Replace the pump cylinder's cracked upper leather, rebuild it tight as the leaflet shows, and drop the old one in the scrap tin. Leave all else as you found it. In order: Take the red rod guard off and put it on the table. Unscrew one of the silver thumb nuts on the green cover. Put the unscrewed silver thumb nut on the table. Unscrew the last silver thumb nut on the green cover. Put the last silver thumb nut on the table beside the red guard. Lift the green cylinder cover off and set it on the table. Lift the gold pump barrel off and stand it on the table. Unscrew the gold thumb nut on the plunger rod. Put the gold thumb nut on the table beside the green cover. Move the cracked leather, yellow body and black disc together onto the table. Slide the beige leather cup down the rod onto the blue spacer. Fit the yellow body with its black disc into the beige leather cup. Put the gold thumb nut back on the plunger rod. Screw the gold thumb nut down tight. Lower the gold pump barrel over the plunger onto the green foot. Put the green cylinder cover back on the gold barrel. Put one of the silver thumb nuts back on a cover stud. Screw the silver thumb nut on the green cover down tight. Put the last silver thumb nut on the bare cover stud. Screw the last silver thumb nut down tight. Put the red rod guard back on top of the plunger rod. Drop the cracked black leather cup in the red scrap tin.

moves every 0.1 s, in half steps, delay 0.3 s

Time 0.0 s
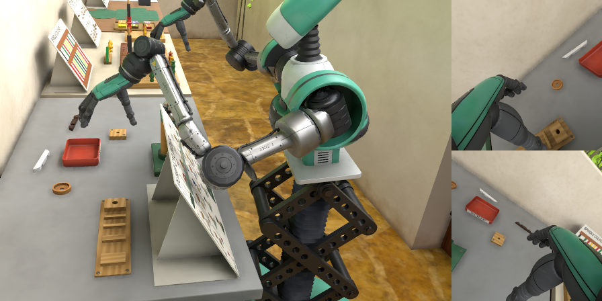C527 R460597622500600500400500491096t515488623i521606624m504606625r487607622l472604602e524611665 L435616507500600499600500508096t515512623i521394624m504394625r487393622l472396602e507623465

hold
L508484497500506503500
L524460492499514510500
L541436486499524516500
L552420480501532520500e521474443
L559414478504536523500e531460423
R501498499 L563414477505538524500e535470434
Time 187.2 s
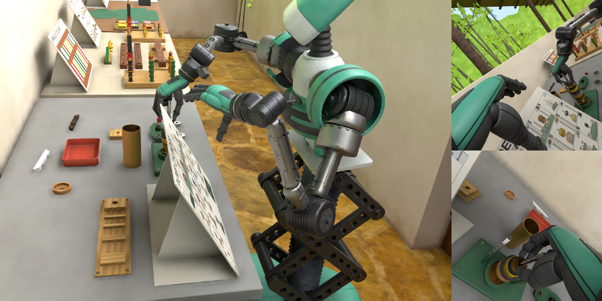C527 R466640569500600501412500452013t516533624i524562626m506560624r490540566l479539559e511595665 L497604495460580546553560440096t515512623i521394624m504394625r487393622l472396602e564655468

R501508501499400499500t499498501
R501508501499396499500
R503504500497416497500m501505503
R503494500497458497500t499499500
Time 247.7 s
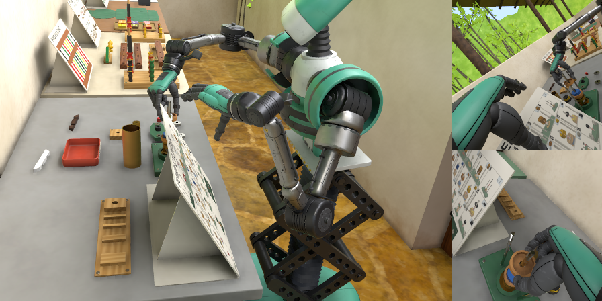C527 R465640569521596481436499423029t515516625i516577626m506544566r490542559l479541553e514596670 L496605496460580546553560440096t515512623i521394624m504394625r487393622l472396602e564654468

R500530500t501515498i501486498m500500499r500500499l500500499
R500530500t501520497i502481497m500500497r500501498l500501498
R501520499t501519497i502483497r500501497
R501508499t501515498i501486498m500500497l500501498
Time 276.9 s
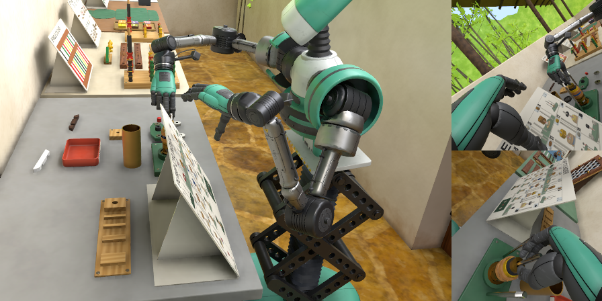C527 R466638569500600499513499401003t516540621i523558624m506559623r490540565l479539559e506597662 L496605496460580546553560440096t515512623i521394624m504394625r487393622l472396602e564654468

R501514501501582499500t501512495i499494498m500494498r500500497
R501512501501596499500t501507498i499495499m500496499r500500497l501501498e529480533
R501510501501596499500t501500501i499498500m500501501l501501498e516476515
R500512500501596499500t501496502i500502501m500502502r500501497l501501498e501494501
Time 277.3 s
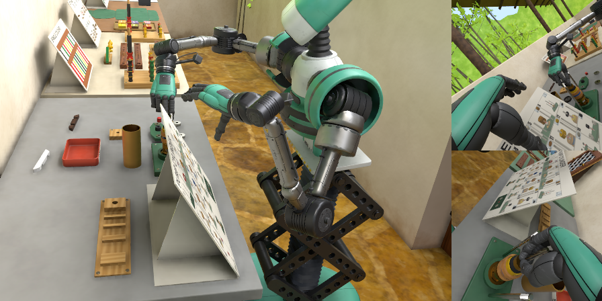C527 R466640569500600499490500400000t516547619i523555623m505554621r490540562l479539556e510596666 L496605496460580546553560440096t515512623i521394624m504394625r487393622l472396602e564654468

R499510499501598499500t500496502i500503502l500500498e485506486
R499510499503600500500t500489504i501507503m501505503l500501498
R499512499503606500500r499501501l500500501
R499506501501584499500r499500504l500499503
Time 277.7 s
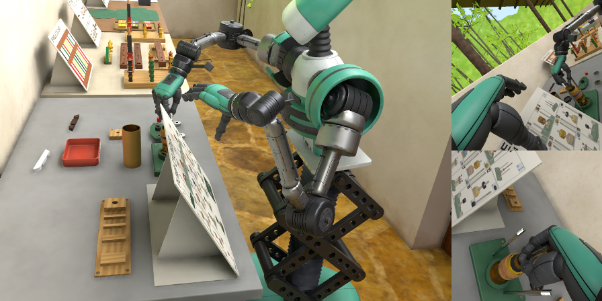C527 R466640569501600499428500431000t515545620i523552622m505555623r490541559l479540553e511594667 L497605496460580546553560440096t515512623i521394624m504394625r487393622l472396602e564654468

R499498501501542499500t501490503i501509502m501504501r500500505l500499504
R497494500501488499500
R500496500501436499500t500496501i500507502m501501501r500499505l500499504e530498541
R501498501500406500500i500505502r500499503
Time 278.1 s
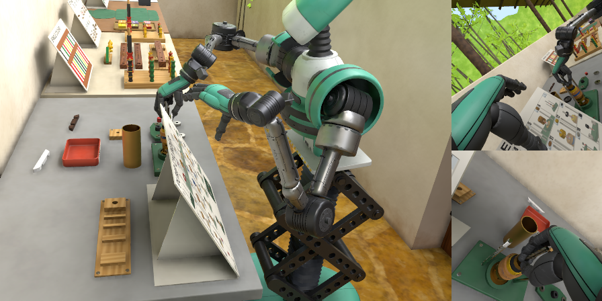C527 R466639569500600499401500488003t514539623i523554624m506559624r490541561l479540555e504593658 L497605496460580546553560440096t515512623i521394624m504394625r487393622l472396602e564654468

R500498503499400501500i500504501r500500502l500500502
R499500501499400501500
R497500500497402500500i499502500
R499498499497402500500
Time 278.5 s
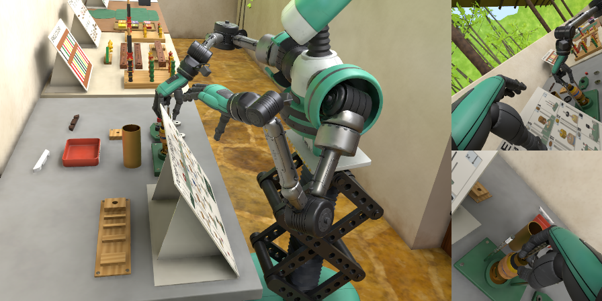C527 R466639569501600501418501443014t515533624i524562626m506562626r490540565l478539559e510594666 L496604496460580546553560440096t515512623i521394624m504394625r487393622l472396602e564654468

R500498500497400500500i499499500
R500500500497404500500e469512463
R501506499497438500500i499496499
R501514499497484500500i498495499m500503501
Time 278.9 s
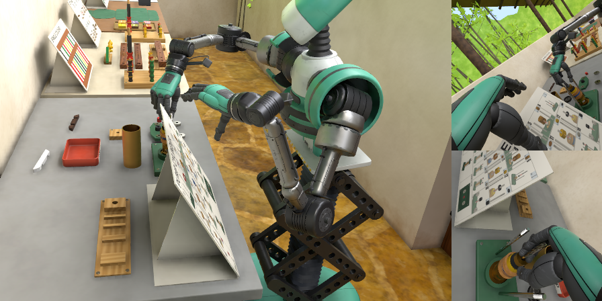C527 R466639569500600501477501403015t515532624i524565626m506560625r490540566l478539559e509598665 L496605496460580546553560440096t515512623i521394624m504394625r487393622l472396602e564654468

R501514501501540499500i498495499m500504501
R500514503503582497500i499496499
R499512501501596499500m501504501
R500512500501596499500i501503501m501505502
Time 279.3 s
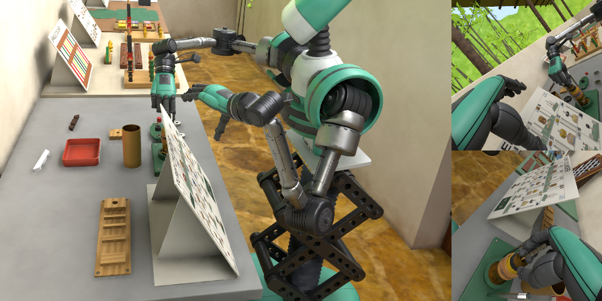C527 R466640568500600499508499400013t515532624i523561625m506559624r490540566l478539559e508598663 L496605496460580546553560440096t515512623i521394624m504394625r487393622l472396602e564654468

R500512500501596499500i501505501
R499512501501598499500i501506502m500505503
R499512501501602499500i501507502m500505503
R499512501501606499500
